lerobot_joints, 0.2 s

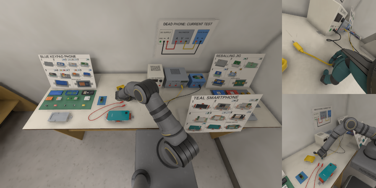R joints -33 58 12 87 120 -61 -15, 474 213 -2, 25 6 -97, 23 -97 0, 15, tips 14 20 90, 14 58 91, 5 37 62. Torso joints 575. Base. Camera 12 159 736, 57 0 -82, 0 -100 0
{"j1.pos": -32.8, "j2.pos": 58.1, "j3.pos": 12.3, "j4.pos": 87.1, "j5.pos": 119.9, "j6.pos": -61.2, "j7.pos": -15.5, "grip.pos": 18, "thumb_x.pos": 14.1, "thumb_y.pos": 20.2, "thumb_z.pos": 90.1, "index_x.pos": 14.1, "index_y.pos": 58.4, "index_z.pos": 91.4, "middle_x.pos": 5.3, "middle_y.pos": 36.6, "middle_z.pos": 62.1, "t1.pos": 574.8, "forward.pos": 0.0, "left.pos": 0.0, "turn_left.pos": 0.0}

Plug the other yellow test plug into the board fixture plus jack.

{"j1.pos": -33.7, "j2.pos": 52.3, "j3.pos": 10.9, "j4.pos": 94.2, "j5.pos": 115.4, "j6.pos": -56.9, "j7.pos": -10.7, "grip.pos": 18, "thumb_x.pos": 14.1, "thumb_y.pos": 20.6, "thumb_z.pos": 89.8, "index_x.pos": 14.5, "index_y.pos": 59.0, "index_z.pos": 91.6, "middle_x.pos": 5.3, "middle_y.pos": 36.6, "middle_z.pos": 62.3, "t1.pos": 574.9, "forward.pos": 0.0, "left.pos": -0.2, "turn_left.pos": 0.0}
